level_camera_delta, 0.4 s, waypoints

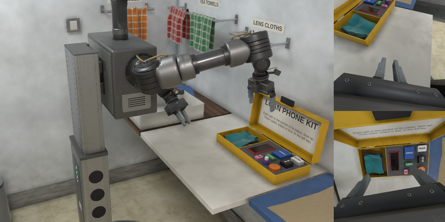R 426 606 1497, 16 98 11, 57 0 -82, 110. L 103 765 1642, 53 66 -53, -78 14 -61, 20. Base. Camera 1648, 0 39 92, 100 -1 0

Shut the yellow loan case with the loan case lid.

R507490490502516499500 L500500500 B500500500
